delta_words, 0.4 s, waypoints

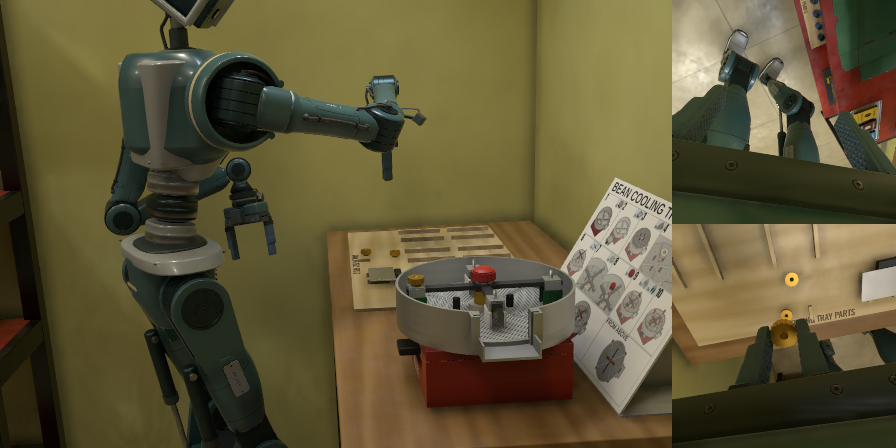R 110 334 1841, 1 100 -1, 3 -1 -100, 25. L -232 512 1819, 13 97 -20, 83 -22 -51, 110. Base. Camera 549, -1 24 97, 100 5 0

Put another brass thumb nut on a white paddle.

R right 22 up 4 near 151 ccw 27 close 11 L right 0
